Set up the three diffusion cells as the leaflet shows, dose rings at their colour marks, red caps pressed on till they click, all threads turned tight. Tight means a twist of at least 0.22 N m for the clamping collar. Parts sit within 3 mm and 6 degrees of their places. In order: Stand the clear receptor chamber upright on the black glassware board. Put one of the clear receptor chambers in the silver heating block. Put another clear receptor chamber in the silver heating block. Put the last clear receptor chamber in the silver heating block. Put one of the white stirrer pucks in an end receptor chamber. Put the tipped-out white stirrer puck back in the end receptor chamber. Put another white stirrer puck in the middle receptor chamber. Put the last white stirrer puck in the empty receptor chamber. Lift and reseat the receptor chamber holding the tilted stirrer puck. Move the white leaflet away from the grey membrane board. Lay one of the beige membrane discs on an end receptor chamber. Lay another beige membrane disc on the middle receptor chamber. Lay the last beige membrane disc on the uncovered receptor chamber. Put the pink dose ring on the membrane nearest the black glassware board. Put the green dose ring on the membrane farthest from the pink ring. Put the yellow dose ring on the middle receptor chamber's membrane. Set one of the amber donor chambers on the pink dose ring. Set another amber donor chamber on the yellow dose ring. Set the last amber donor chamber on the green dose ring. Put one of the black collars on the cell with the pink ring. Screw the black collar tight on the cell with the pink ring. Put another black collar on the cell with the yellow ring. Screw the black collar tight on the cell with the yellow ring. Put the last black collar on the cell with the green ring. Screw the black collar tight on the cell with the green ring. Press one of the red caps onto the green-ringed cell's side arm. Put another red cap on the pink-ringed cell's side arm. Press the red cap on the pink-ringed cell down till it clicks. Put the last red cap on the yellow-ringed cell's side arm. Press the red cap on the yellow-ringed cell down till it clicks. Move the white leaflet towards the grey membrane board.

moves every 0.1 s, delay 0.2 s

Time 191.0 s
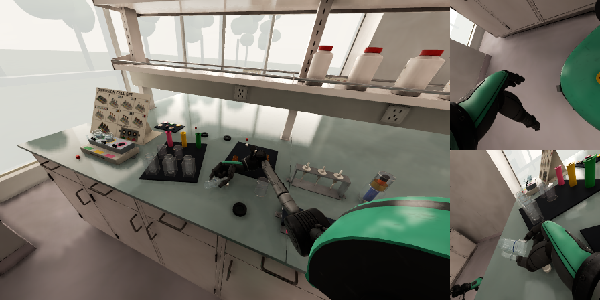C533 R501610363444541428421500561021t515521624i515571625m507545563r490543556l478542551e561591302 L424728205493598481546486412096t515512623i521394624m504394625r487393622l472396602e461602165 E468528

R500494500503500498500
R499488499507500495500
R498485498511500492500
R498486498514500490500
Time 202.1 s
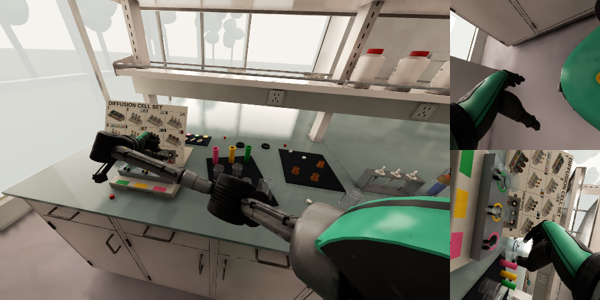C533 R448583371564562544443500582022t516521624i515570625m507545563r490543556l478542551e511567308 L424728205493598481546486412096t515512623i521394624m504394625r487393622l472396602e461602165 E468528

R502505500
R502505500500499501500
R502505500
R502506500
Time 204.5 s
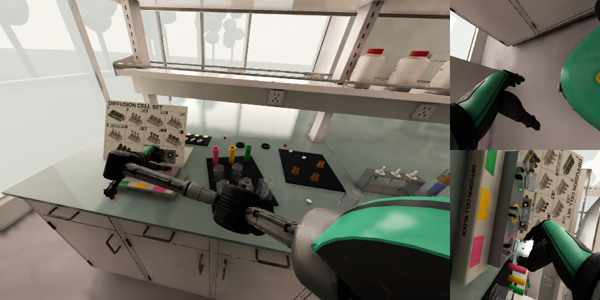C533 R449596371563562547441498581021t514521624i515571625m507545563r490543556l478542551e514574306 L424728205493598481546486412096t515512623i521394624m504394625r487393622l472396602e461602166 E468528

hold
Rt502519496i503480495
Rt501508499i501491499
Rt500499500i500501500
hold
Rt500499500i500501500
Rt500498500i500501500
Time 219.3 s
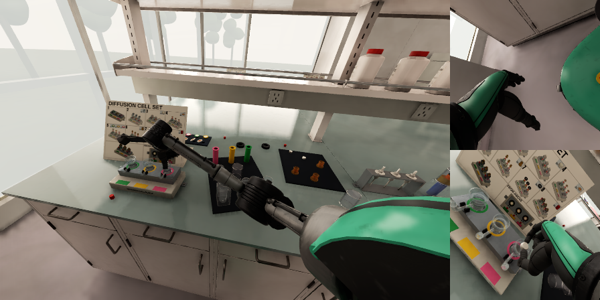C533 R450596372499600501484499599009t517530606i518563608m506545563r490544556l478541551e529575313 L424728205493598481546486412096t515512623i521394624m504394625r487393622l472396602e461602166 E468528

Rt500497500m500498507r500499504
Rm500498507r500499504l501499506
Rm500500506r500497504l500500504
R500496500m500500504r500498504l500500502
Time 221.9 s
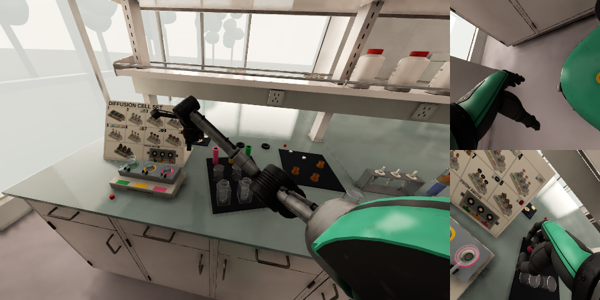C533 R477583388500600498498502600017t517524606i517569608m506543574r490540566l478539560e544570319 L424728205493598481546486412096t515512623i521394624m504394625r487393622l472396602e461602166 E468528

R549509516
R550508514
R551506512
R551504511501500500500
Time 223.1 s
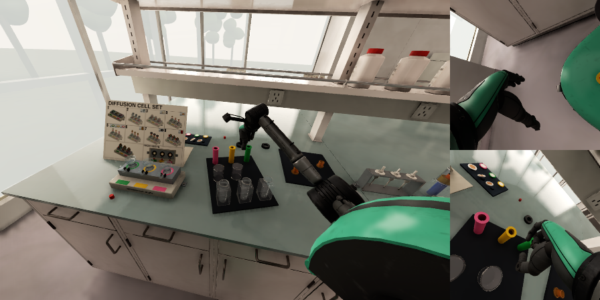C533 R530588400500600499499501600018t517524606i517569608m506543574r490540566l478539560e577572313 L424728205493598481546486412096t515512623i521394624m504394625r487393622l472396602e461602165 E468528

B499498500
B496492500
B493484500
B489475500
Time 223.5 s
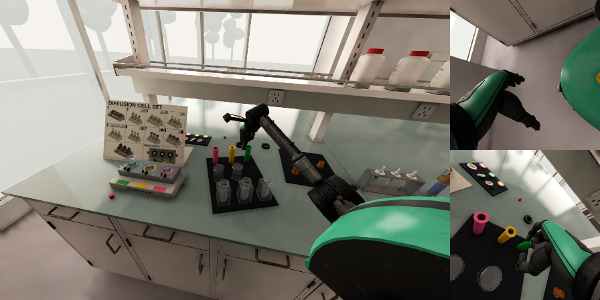C533 R530588400500600499499501600018t517524606i517569608m506543574r490540566l478539560e578572313 L424728205493598481546486412096t515512623i521394624m504394625r487393622l472396602e462602165 E468528

B485468501
B482462501
B481459501
B481457500
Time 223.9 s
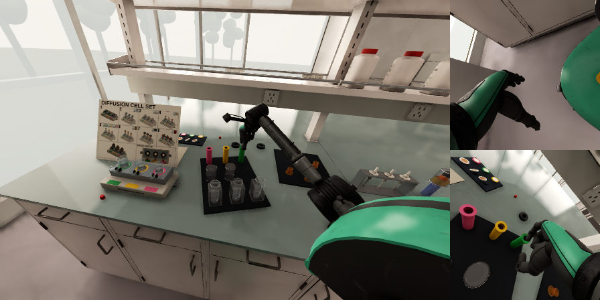C533 R530588400500600499499501600018t517524606i517569608m506543574r490540566l478539560e577572313 L424728205493598481546486412096t515512623i521394624m504394625r487393622l472396602e462602165 E468528

R500500500 B481457500
B482459501
B483464501
B486470500
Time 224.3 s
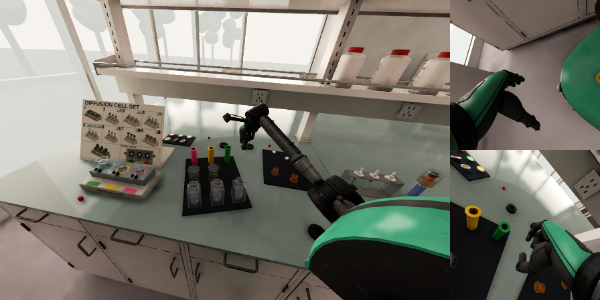C533 R530588400500600499499501600018t517524606i517569608m506543574r490540566l478539560e579572313 L424728205493598481546486412096t515512623i521394624m504394625r487393622l472396602e463602165 E468528

B489477500
B494486500
hold
hold
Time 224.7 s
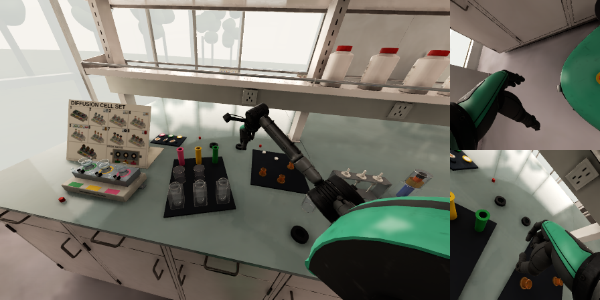C533 R529588400500600499499501600018t517524606i517569608m506543574r490540566l478539560e576572313 L423728205492598481546486412096t515512623i521394624m504394625r487393622l472396602e460602165 E468528

hold
hold
hold
hold
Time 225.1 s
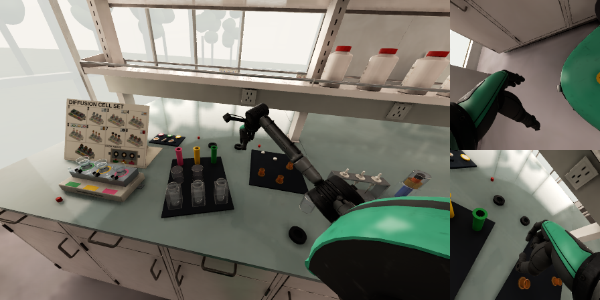C533 R530588400500600499499501600018t517524606i517569608m506543574r490540566l478539560e577572313 L424728205493598481546486412096t515512623i521394624m504394625r487393622l472396602e462602165 E468528

hold
hold
R510500504500503500500
R523503508500506500500
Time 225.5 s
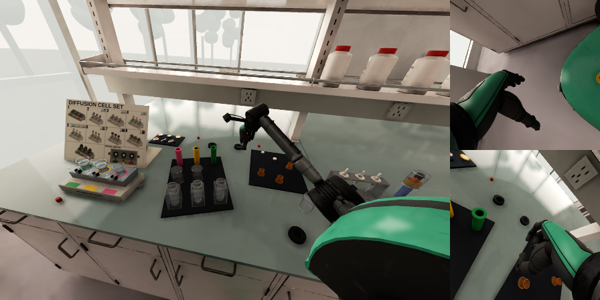C533 R530588400500600499499501600018t517524606i517569608m506543574r490540566l478539560e577572313 L424728205493598481546486412096t515512623i521394624m504394625r487393622l472396602e461602165 E468528

R536511513500507500500
R543520515500507500500
R547525517500507500500
R547526517501506500500
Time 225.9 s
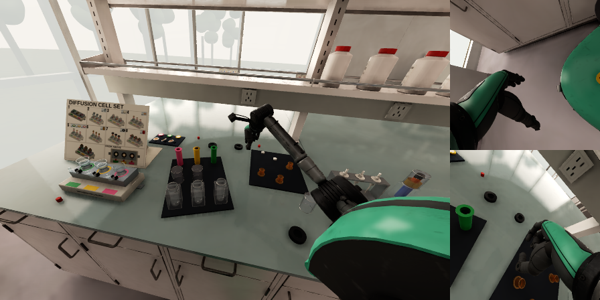C533 R538590403500600499506501600018t517524606i517569608m506543574r490540566l478539560e579571312 L424728205493598481546486412096t515512623i521394624m504394625r487393622l472396602e461602165 E468528

R547525517501506500500
R548524517501507499500
R548522518501508499500
R547518518501509499500
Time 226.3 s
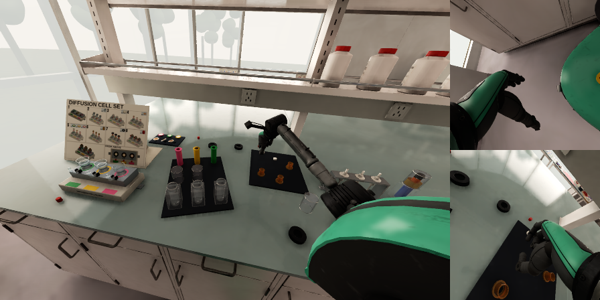C533 R560602411499600499516501599018t517524606i517569608m506543574r490540566l478539560e585571309 L424728205493598481546486412096t515512623i521394624m504394625r487393622l472396602e461602165 E468528

R539513515501509500500
R529509511501509500500
R517506507500506499500
R508504504500504499500
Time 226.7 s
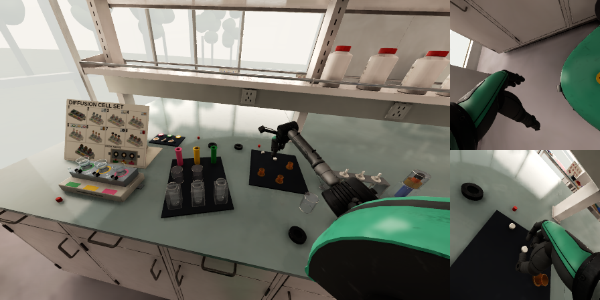C533 R577609417499600500527500596018t517524606i517569608m506543574r490540566l478539560e584570310 L424728205493598481546486412096t515512623i521394624m504394625r487393622l472396602e461602165 E468528

hold
R501501500
hold
hold
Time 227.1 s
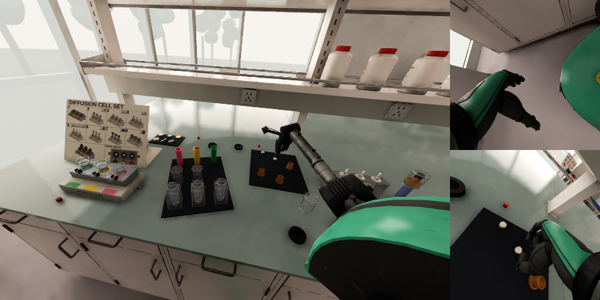C533 R581610419500600500532500595018t517524606i517569608m506543574r490540566l478539560e583569311 L424728205493598481546486412096t515512623i521394624m504394625r487393622l472396602e461602165 E468528

hold
R501505500
R503511499
R503516499
R502517500
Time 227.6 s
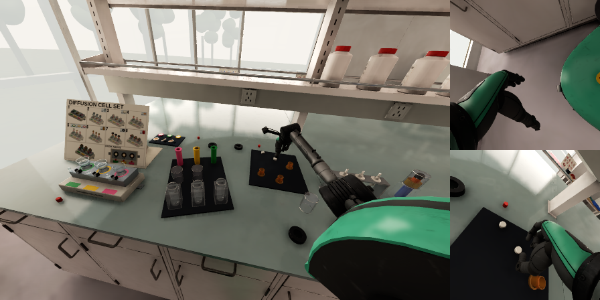C533 R581612419500600500532500595018t517524606i517569608m506543574r490540566l478539560e583570311 L424728205493598481546486412096t515512623i521394624m504394625r487393622l472396602e461602165 E468528

R500515500
R500511500
R500507500
hold
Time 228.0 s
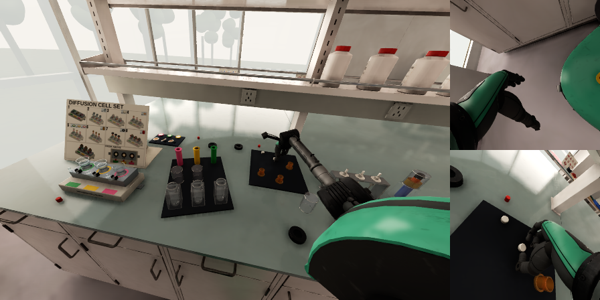C533 R582618419500600500532500595018t517524606i517569608m506543574r490540566l478539560e582571311 L424728205493598481546486412096t515512623i521394624m504394625r487393622l472396602e461602165 E468528

R500501500
hold
hold
hold
Rt500503500i500497500
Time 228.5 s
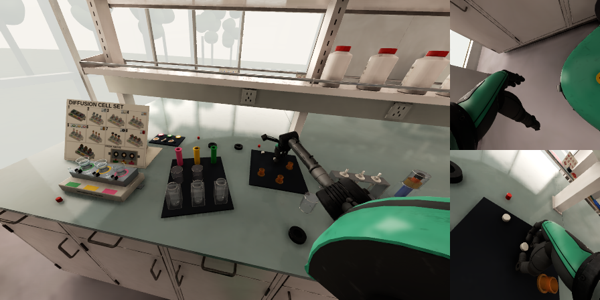C533 R582620419500600500532500595018t517524606i517569608m506543574r490540566l478539560e581571311 L424728205493598481546486412096t515512623i521394624m504394625r487393622l472396602e461602165 E468528

Rt500505500i500495500
Ri500495500
Rt500503500i501495500
Rt500502500i501495500
Rt500502500i501495500
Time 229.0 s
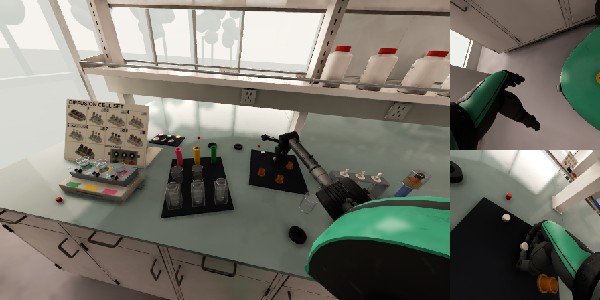C533 R582620419500600500532500595010t517529606i518564608m506543574r490540566l478539560e581571311 L424728205493598481546486412096t515512623i521394624m504394625r487393622l472396602e461602165 E468528

Rt500503500i500495500
Rt500500499i500498499
Rt500502498i500497497m500500498r500500498l500501498
Rt501504498i501496497m500500497r500500497l501500497
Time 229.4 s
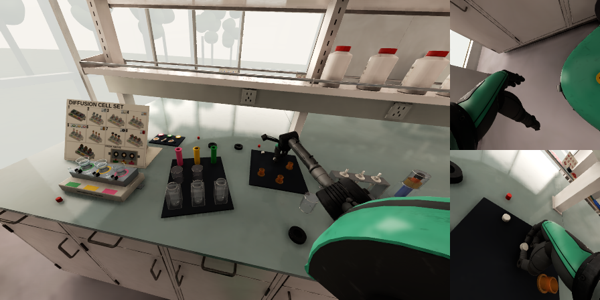C533 R582620419500600500532500595007t517530607i518560609m506543574r490540566l478539560e581571311 L424728205493598481546486412096t515512623i521394624m504394625r487393622l472396602e461602165 E468528

Rm500500497r500500497l501501497
R500495500t500505498i501494498m500500497r500500497l501501497
R500490500m500500497r500500497
R500482499501501500500m500500497r500500497l500500498
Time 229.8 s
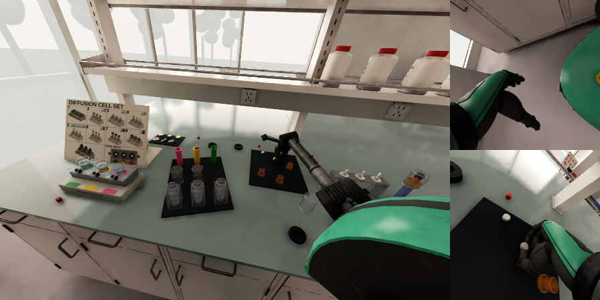C533 R582620419500600500532500595006t518531606i518560608m506544571r490540563l479540557e581571311 L424728205493598481546486412096t515512623i521394624m504394625r487393622l472396602e461602165 E468528

R498475498501503500500m500500497r500500497l500500498
R493467494500507500500
R486463489499509500500t500503498m500500497r500501497l500501498
R479464484499510500500e505496499
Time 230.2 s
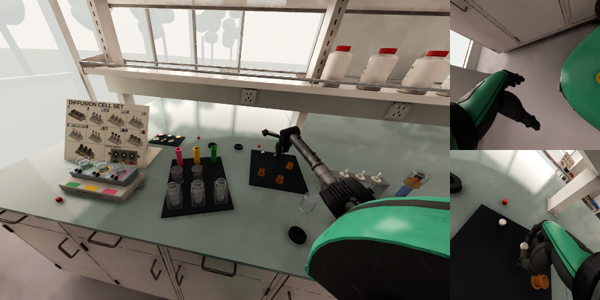C533 R582612418500600501535499594005t518532606i518561608m506544567r490540559l479540554e583570310 L424728205493598481546486412096t515512623i521394624m504394625r487393622l472396602e461602165 E468528

R474467482499511500500e502497500
R473467482500511500500m500501498r499501499l500501499
R475466485500510500500
R481471488499508500500
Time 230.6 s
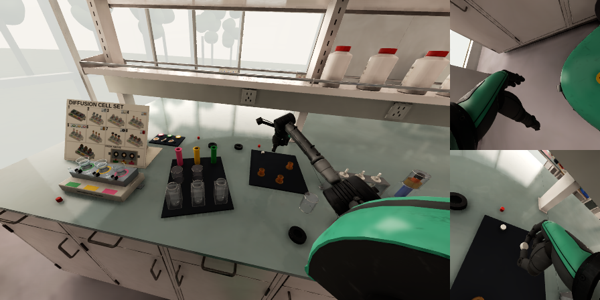C533 R573597412500600501549499587005t518532606i518561608m506544565r490541557l478541552e585569310 L424728205493598481546486412096t515512623i521394624m504394625r487393622l472396602e461602165 E468528

R487478492499506500500r500501499
R493488496499504501500
hold
hold
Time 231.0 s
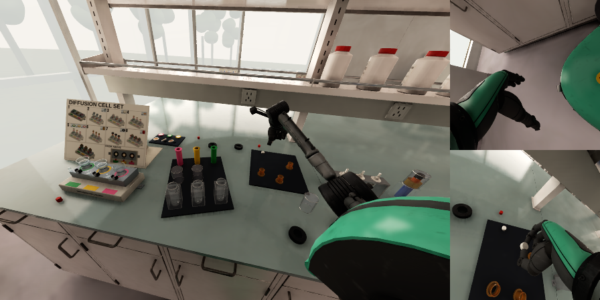C533 R566586407500600501558499581006t518532606i518561608m506545563r490542556l478542551e582568313 L424728205493598481546486412096t515512623i521394624m504394625r487393622l472396602e461602165 E468528

hold
hold
B500500501
B500500509
B499500524
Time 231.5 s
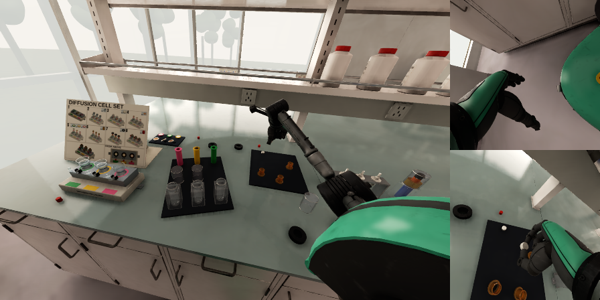C533 R565586407500600500559500581006t518532606i518561608m506545563r490543556l478542551e582568313 L424728205493598481546486412096t515512623i521394624m504394625r487393622l472396602e461602165 E468528

B498499541
B498499555
B498500565
R500500500500500499500 B498500570
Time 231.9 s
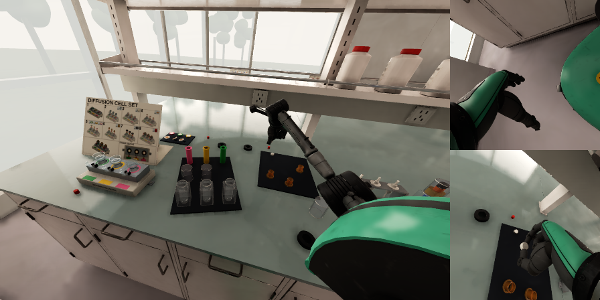C533 R565586407499600500559500581006t518532606i518561608m506545563r490543556l478542551e584568311 L424728205493598481546486412096t515512623i521394624m504394625r487393622l472396602e460602166 E468528

B498500570
B498500565
B498500555
B498499541
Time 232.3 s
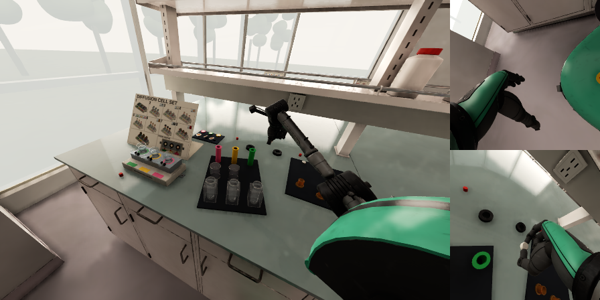C533 R565586407500600500559500581006t518532606i518561608m506545563r490543556l478542551e582567313 L424728205493598481546486412096t515512623i521394624m504394625r487393622l472396602e461602165 E468528

B499500524
B500500513
B500500517
B499500533
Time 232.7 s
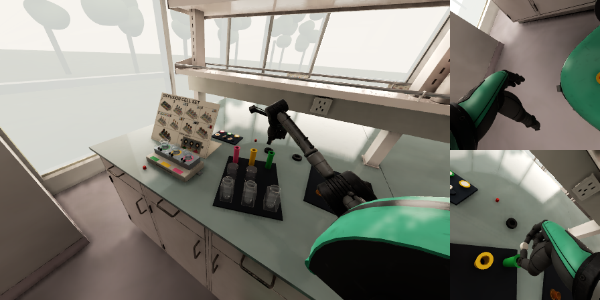C533 R565586407500600500559500581006t518532606i518561608m506545563r490543556l478542551e582567313 L424728205493598481546486412096t515512623i521394624m504394625r487393622l472396602e461602165 E468528

B498501550
B497501561
B497500566
B498500566
